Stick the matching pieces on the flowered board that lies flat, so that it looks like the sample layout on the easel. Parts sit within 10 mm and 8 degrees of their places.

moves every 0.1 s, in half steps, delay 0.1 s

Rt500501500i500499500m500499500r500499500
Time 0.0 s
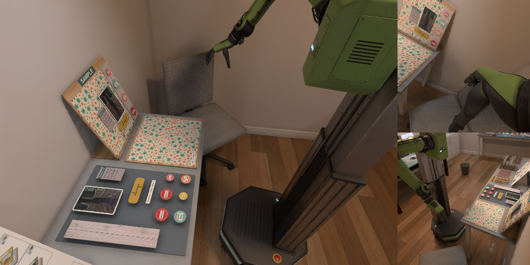C544 R531634521500600500403500525096t515488623i521606624m504606625r487607622e596526521

R509506505504498500500t500509501i500491501m500491500r500491500
R523514512508494501500t500512501i500487501m500488500r500488500
R542524518512492501500t500515501i500486501m500488500r500488500
R557534522516490500500t500506500i500495500m500490500r500490500
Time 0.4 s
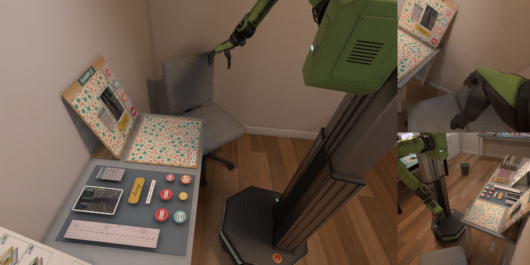C544 R534636522500600504403499522082t515498624i521594625m504596625r488596622e599528521

R569544521520488498500t500505500i500496500m500495500r500495500
R576552518524486496500t500502500i500501500m500499500r500497500
R579556510523484494500t500509500i500496500m500499500
R581558502523484492500t500501500i500501500m500499500
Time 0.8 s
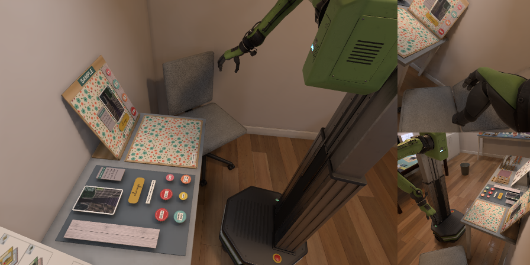C544 R549646527501598519401498513070t515505624i521590626m504590625r488589622e617540523

R580560494523484490500t500507500i500496500m500497500
R579562484523482488500t500497500i500499500m500499500
R572560474521484488500i500499500
R563554471517486488500
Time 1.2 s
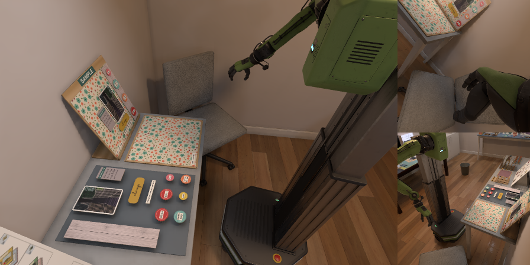C544 R567660525505593536400505500065t515508625i521587626m504588625r488589622e642562514

R551544470513486489500
R539536474511488489500
R524522479507492493500
R511510491
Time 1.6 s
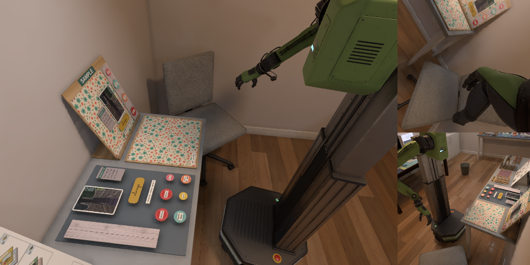C544 R576668520508589544401512493066t515506624i521587626m504588625r488589622e651573506

hold
hold
Ri500502500m500503500r500503500
Ri500502501m500514500r500510500
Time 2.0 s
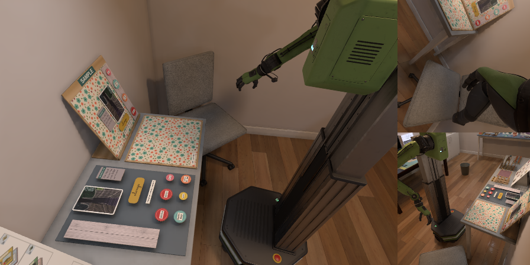C544 R576668520508589544401513493067t515506624i521587626m504588625r488589622e651573505

Ri501514498m500514500r499514498
Ri502514498m500514499r499514498
Ri502514497m500514497r499514496
Ri502514496m500514497r499514496
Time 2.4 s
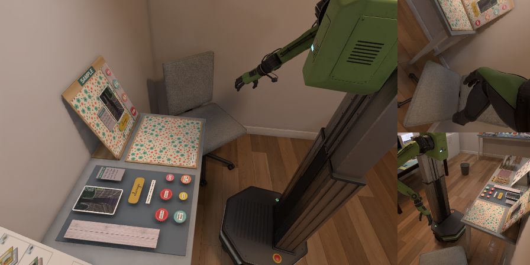C544 R576668520508589544401513493082t515506624i522601624m504605625r487605620e651573506

Ri501514495m500514496r499514495
Ri501513494m500510497r499513494
Ri501510495m500508498r499510495
Ri501509495m500506499r499507496
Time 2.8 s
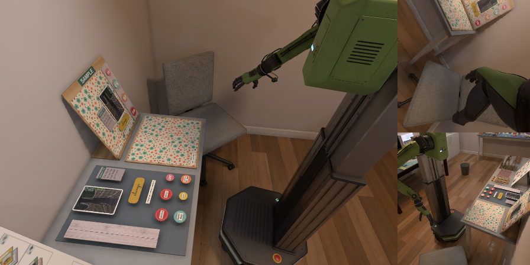C544 R576668520508589544401513493096t515506624i524618618m504622621r485623613e651573506

Ri501508495m500505499r499505498
Ri501505496m500505499r499504498
Ri501505496m500505499r500503499
Ri500505496r500504498 E498500
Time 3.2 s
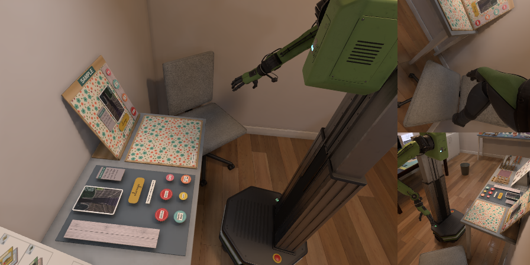C544 R576668520508589544401513493096t515506624i525626614m504629619r484630610e651573506

Ri500505496 E481504
Ri500505496 E452510
Ri501505496 E417517
Ri501505496 E391522
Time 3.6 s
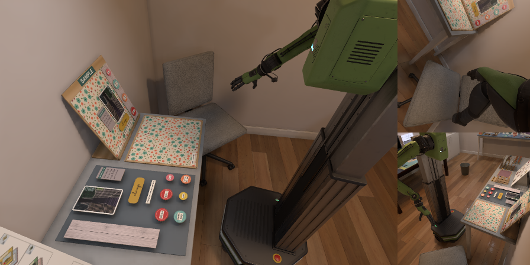C544 R576668520508589544401513493096t515506624i525630611m504632619r484633608e651573506

Ri501505496 E382523
Ri500505496 E393521
Ri500505496 E422516
Ri500504496
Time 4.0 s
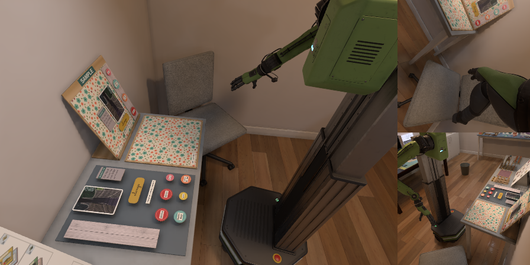C544 R576668520508589544401513493096t515506624i526636605m504632619r484633608e651573506

Ri501504495
Ri501504495
Ri501504495
Ri500504495
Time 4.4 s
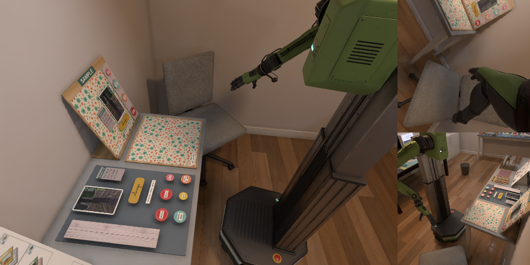C544 R576668520508589544401513493096t515506624i526640602m504632619r484633608e651573506

Ri500504495
Ri500504495
B500500504
Ri501504495 B500500515
B500500526
Ri501504495 B500500525
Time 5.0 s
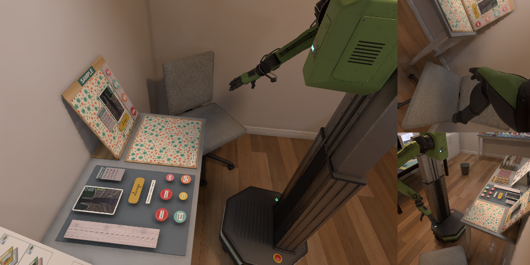C544 R571668519506589544401513489096t515506624i527641600m504632619r484633608e647573507

Ri500504495 B500500513
Ri500504495 B501500507
Ri500504495 B502500511
Ri500504495 B502500520
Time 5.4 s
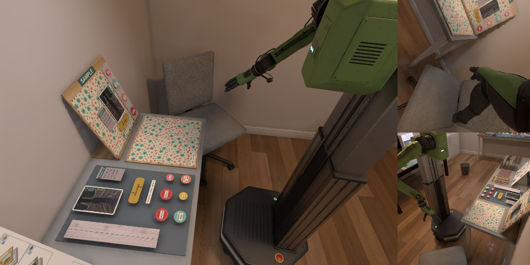C544 R567668517505589545402513486096t515506624i527643598m504632619r484633608e644573508

R496500498 B503500528
Ri500501499 B504500535
B506500542
Ri500499501 B506500549
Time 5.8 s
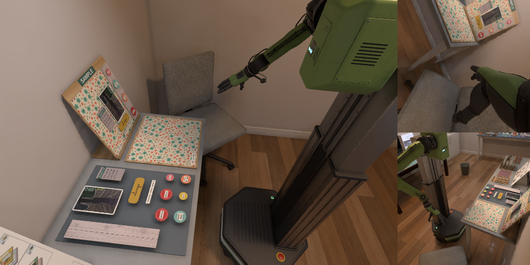C544 R555668513501589545403512477096t515506624i527646594m504632619r484633608e634573509

B507500555
R499498498i500499501 B508500561
Ri500498502 B509501566
B509501572
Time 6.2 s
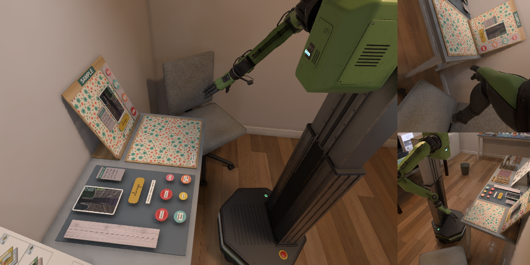C544 R533668501493589544409512462096t515506624i527645595m504632619r484633608e612573511

B509501575
B510501579
B510501581
B511501584
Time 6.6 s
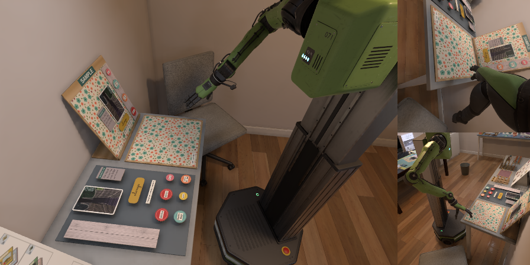C544 R503668477482589541421513440096t515506624i527643597m504632619r484633608e574573506

R498500498 B511501585
B511501586
B511501586
B511501586
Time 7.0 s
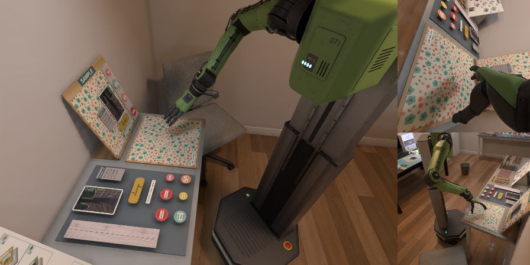C544 R483668450474589536436512424096t515506624i527643597m504632619r484633608e550573496

B510501584
B510501582
B510501579
B510501576
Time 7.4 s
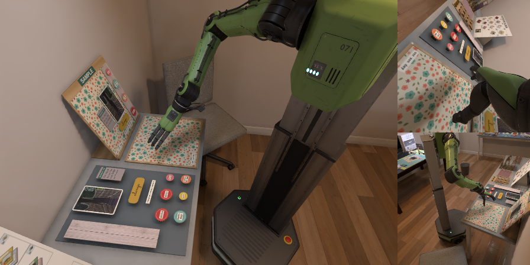C544 R467668412465589528460512409096t515506624i527643597m504632619r484633608e516573472

B509501572
B508501567
R502500501 B508501562
B507501556
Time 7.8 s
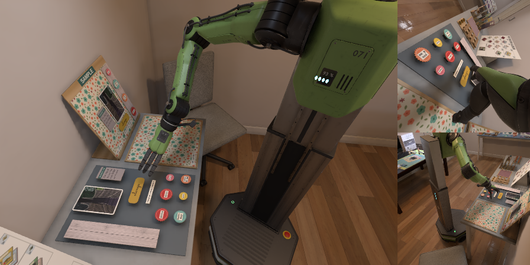C544 R463668386460589521476513404096t515506624i527643597m504632619r484633608e502573456

B506501550
B505501543
B505501536
B504500529
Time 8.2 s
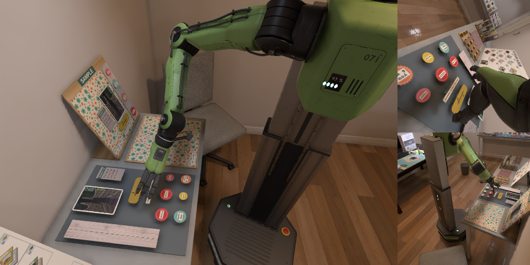C544 R463668365458589516490513401096t515506624i527643597m504632619r484633608e491573438

B503500521
B501500513
R500500503 B500500506
hold
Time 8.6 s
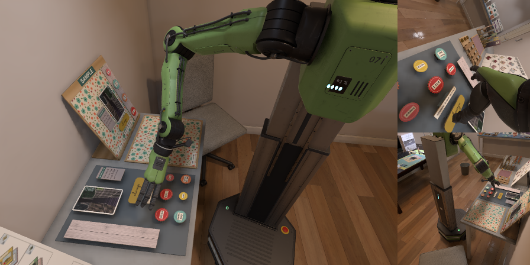C544 R464668357457589513496513401096t515506624i527643597m504632619r484633608e487573430

hold
hold
hold
R504518511497496495500
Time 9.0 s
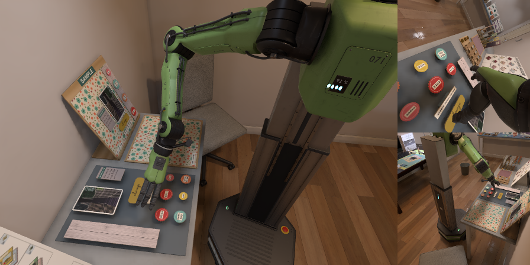C544 R464668357457589513496513401096t515506624i527643597m504632619r484633608e487573430

R507538523493494492500
R502554530491496495500
R496560525490498500500
R498554516492500504500
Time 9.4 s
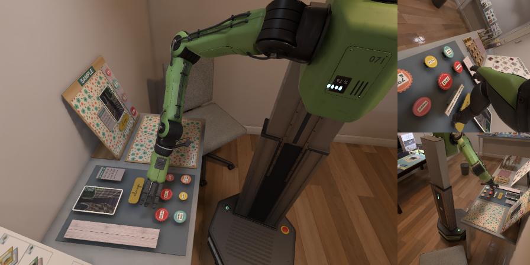C544 R464678362460591506499507400096t515506624i527643597m504632619r484633608e495581434

R501542506496502505500
R500524497499502504500
R499508494500502503500
R499500492
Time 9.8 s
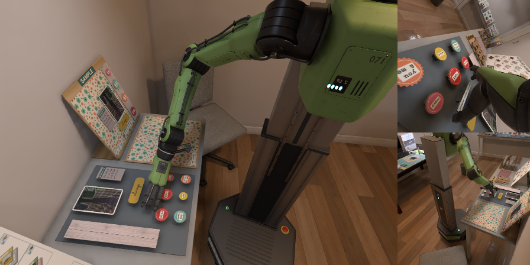C544 R464684362457590505498505400096t515506624i527643597m504632619r484633608e501588434

R499500492500500503500
hold
hold
R501498498
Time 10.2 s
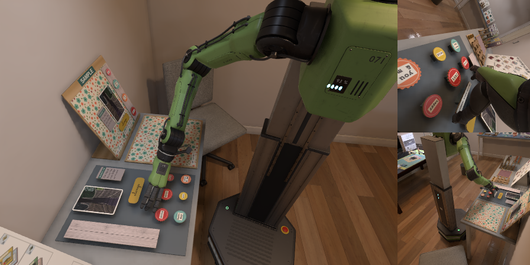C544 R464684361456590506498505400096t515505624i527643597m504632619r484633608e502590433

hold
Rm500495502
Rm500493504
Rm500493503
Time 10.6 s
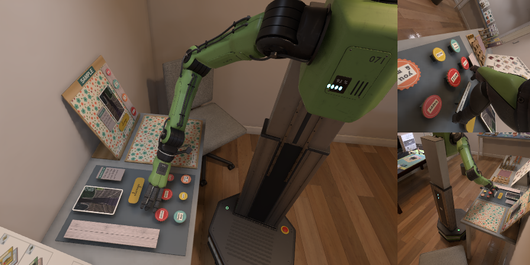C544 R464684361456590506498505400096t515506624i527643597m504627621r484633608e502590433

Rm500493503
Rm500493503
Rm500493503
Rm500493502
